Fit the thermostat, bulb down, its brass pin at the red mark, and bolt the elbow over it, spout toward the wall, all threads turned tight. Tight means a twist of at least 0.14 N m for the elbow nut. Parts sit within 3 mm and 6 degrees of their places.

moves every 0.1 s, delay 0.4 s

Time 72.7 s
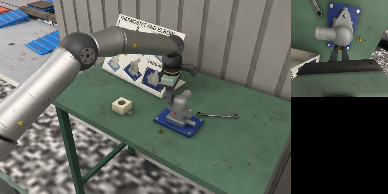C535 R523656463500600500462500407012e455576407

R500499500500462500500
R500499500500473500500
R499500500500479500500
R500500500500481500500
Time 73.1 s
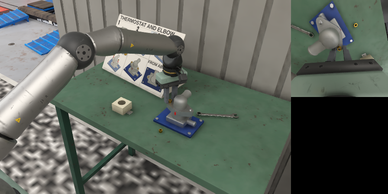C535 R523656463500600500412500452018e453577409

R500500500500481500500
R501500500500478500500
R500501500500464500500
R500501500500458500488
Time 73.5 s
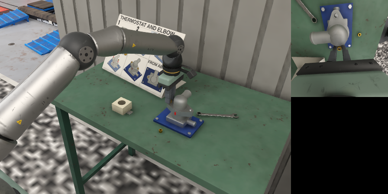C535 R523656463500600500441500419018e454576408

R500500500500493500500
R500499500500536500500
R500499500500555500500
R500499500500556500500
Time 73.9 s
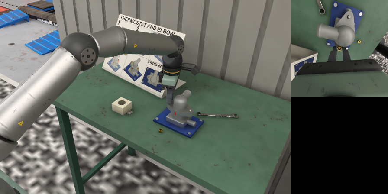C535 R523656463500600500481500402018e456576406

R500499500500542500500
R500500500500489500500
hold
hold
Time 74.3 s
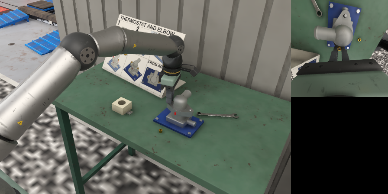C535 R523656463500600500452500412012e455576407

hold
hold
R500500500500504500500
R500500500500510500500
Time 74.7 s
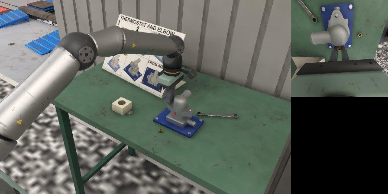C535 R523656463500600500442500418012e454576408

R500500500500513500500
R500500500500513500500
R500500500500509500500
R500500500500505500500
